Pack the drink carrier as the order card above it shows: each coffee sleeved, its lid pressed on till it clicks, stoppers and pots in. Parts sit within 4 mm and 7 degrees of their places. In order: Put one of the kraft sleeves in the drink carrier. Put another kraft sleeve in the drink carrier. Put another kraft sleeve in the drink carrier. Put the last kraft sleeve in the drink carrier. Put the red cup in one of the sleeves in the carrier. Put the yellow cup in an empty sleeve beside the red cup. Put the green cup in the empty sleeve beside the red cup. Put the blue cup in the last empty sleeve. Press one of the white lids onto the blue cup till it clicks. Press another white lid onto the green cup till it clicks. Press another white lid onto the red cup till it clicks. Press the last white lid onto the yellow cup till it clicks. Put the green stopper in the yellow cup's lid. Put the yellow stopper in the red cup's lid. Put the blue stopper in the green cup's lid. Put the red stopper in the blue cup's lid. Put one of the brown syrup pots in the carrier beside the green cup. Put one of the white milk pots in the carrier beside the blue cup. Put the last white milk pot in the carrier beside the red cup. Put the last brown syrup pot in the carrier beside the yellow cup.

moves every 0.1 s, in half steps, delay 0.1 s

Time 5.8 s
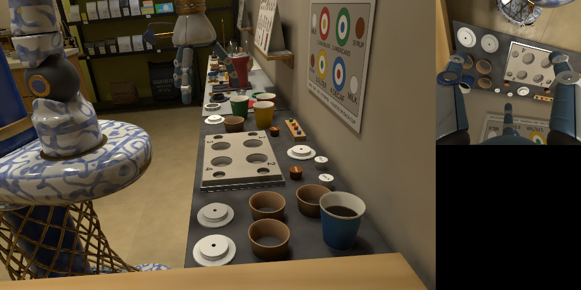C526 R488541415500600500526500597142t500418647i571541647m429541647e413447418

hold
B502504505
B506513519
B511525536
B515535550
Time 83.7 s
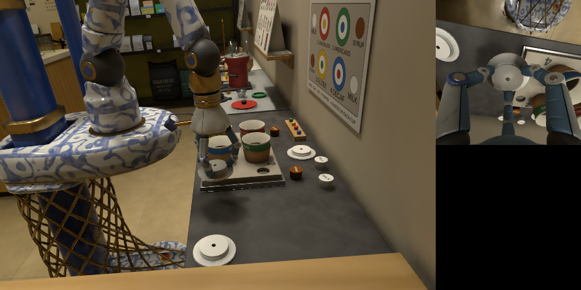C526 R492586411501600499533500594051t500465647i528516647m471516646e457456434

R507454583
R507466587
R507478587
R506490579
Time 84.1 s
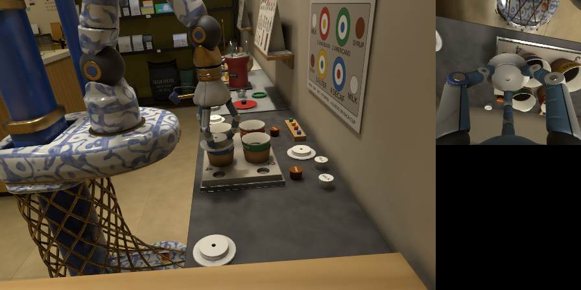C526 R494577430500600499533501594051t500465647i528516647m471516646e446450445

R506500566
R504508544
R501512522
R501508509
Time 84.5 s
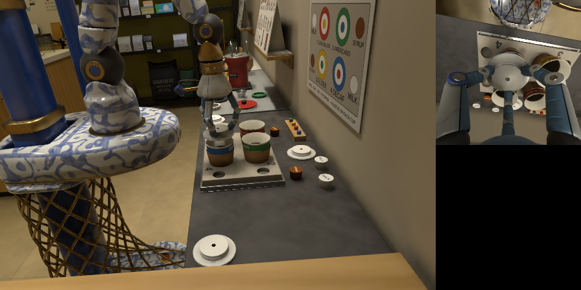C526 R494577442500600499533501594051t500465647i528516647m471516646e445450449

hold
hold
hold
hold
R499510502
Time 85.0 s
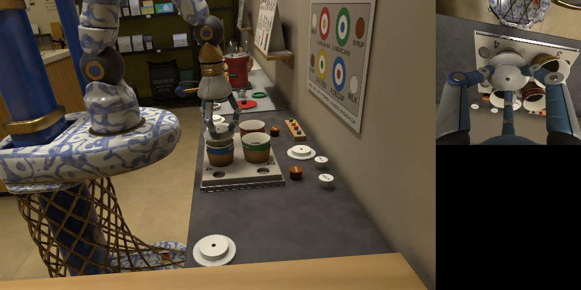C526 R495578443500600500533500594051t500465647i528516647m471516646e446450449

R499520502
R499520502
R499518502
R500514500
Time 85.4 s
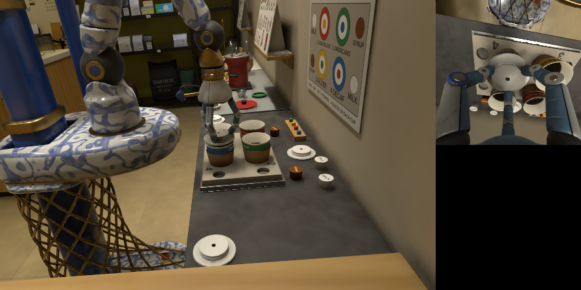C526 R494581443500600500533500594051t500465647i528516647m471516646e449451449

R501510498
R500508500
R500508500
R500510500
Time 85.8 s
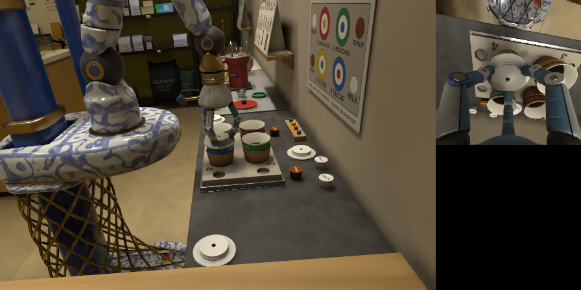C526 R494584443500600500533500594051t500465646i528516646m471516646e452452449

R500512500
R500516500
R500518500
R500518500
